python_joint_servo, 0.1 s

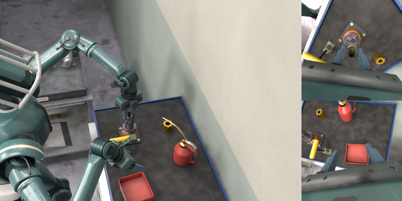R joints 71 70 -39 122 -95 88 25, 452 -277 207, 56 23 -80, 39 -92 0, 75. L joints 126 6 -124 75 -46 76 167, 498 24 138, -1 0 -100, 91 41 -1, 32. Torso joints 421. Base. Camera 262 -1141 1366, 20 69 -69, 97 -25 3
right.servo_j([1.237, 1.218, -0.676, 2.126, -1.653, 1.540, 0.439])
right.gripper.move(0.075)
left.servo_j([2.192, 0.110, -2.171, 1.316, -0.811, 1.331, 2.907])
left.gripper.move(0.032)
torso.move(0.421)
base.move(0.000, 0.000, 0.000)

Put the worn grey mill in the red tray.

right.servo_j([1.246, 1.186, -0.688, 2.136, -1.675, 1.553, 0.470])
left.servo_j([2.198, 0.110, -2.167, 1.309, -0.806, 1.342, 2.903])
left.gripper.move(0.024)
